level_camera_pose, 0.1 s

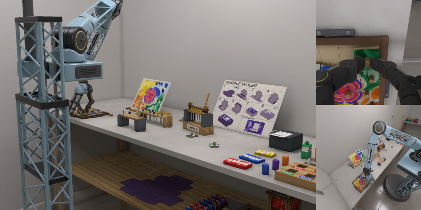R -481 527 2574, 0 100 0, -78 0 -62, 7, tips 0 -18 175, 30 105 172, 0 12 178, -30 100 175. Camera 583, 0 19 98, 100 0 0
R380632894500600500422500438007t500500500i500500500m500500500r500500500

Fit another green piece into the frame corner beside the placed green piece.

R380633893500600501422501438000t500508497m500488495
